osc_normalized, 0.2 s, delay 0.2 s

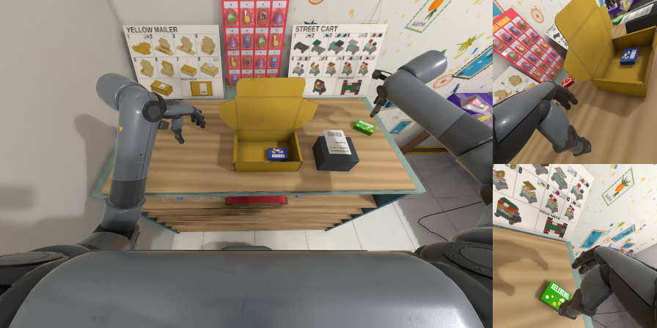R 652 -514 122, -1 -1 -100, 80 -60 0, 71, tips 17 3 124, 28 90 125, 6 91 124, -16 90 121. L 503 186 143, 0 0 -100, -83 56 0, 73, tips 17 -2 123, 28 -91 125, 6 -91 125, -17 -92 121. Base. Head 0 58. Camera 118 0 552, 53 0 -85, 0 -100 0

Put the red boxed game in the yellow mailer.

[0.000, 0.000, 0.000, 0.000, 0.000, 0.000, -0.49, 0.000, 0.000, 0.000, 0.000, 0.000, 0.000, 0.000, 0.000, 0.000, 0.000, 0.000, 0.000, 0.302, -0.172, -0.024, 0.002, 0.006, -0.037, -0.48, 0.000, 0.000, 0.000, 0.000, 0.000, 0.000, 0.000, 0.000, 0.000, 0.000, 0.000, 0.000, 0.000, 0.000, 0.000, 0.000, 0.000]
